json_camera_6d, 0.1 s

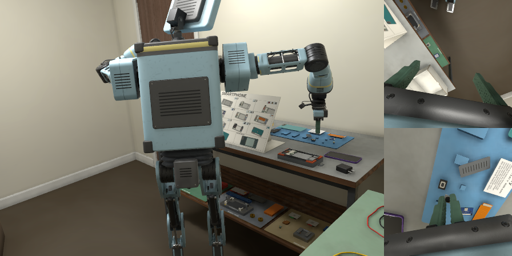R 669 14 1660, 9 95 30, 32 -31 89, 10. L -188 -271 1815, 9 95 29, -100 7 7, 110. Base. Camera 613, -9 -95 -29
{"right": {"position": [0.669, 0.014, 1.660], "rotation": [-0.943, -0.014, 0.332, 0.319, -0.313, 0.894], "gripper": 0.010}, "left": {"position": [-0.188, -0.271, 1.815], "rotation": [-0.043, 0.290, -0.956, -0.995, 0.073, 0.067], "gripper": 0.110}, "base": [0.000, 0.000, 0.000]}

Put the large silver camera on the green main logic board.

{"right": {"position": [0.649, 0.027, 1.611], "rotation": [-0.943, -0.019, 0.332, 0.321, -0.312, 0.894], "gripper": 0.008}, "left": {"position": [-0.188, -0.271, 1.815], "rotation": [-0.043, 0.291, -0.956, -0.995, 0.073, 0.067], "gripper": 0.110}, "base": [0.000, 0.000, 0.000]}
